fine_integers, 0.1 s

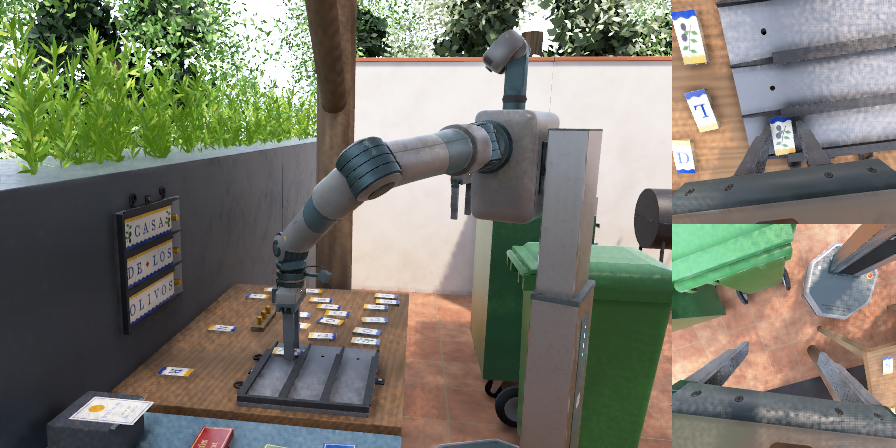R 345 -414 1036, 0 0 -100, 0 100 0, 128. L 381 577 824, 0 0 -100, -44 90 0, 46. Base. Camera -401 1556 1367, 55 -82 -18, -83 -56 1
34545,-41415,103642,19,31389,47,12800,38062,57674,82433,7081,-30578,58,4584,0,0,0

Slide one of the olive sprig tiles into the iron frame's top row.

34515,-41413,103653,18,31388,56,12800,38059,57590,83240,7088,-30573,49,5183,17,-16,-3
